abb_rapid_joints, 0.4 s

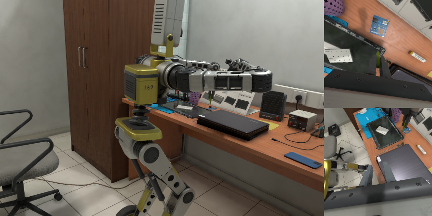R joints 99 54 -91 119 -60 54 -33, 378 -55 997, 0 71 -71, 100 0 0, 30. L joints 88 29 -92 56 -91 87 -124, 584 238 858, 0 2 -100, 49 -87 -2, 10. Torso joints 342. Base. Camera -632 -1185 1320, 48 83 -29, 87 -49 4
T_ROB_R: MoveAbsJ [99.0,54.3,-90.6,118.5,-59.7,53.6,-32.6], vmax, fine, tool0;
T_ROB_R: g_MoveTo 29.9;
T_ROB_L: MoveAbsJ [87.7,28.5,-91.9,55.5,-90.9,87.2,-123.6], vmax, fine, tool0;
T_ROB_L: g_MoveTo 10.2;
Set_torso [342.2];
Set_base [0.0,0.0,0.0];

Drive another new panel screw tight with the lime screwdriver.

T_ROB_R: MoveAbsJ [99.0,54.2,-90.6,118.3,-59.6,53.6,-32.6], vmax, fine, tool0;
T_ROB_L: MoveAbsJ [87.4,28.4,-91.8,55.3,-91.0,87.3,-167.6], vmax, fine, tool0;
T_ROB_L: g_MoveTo 0.2;
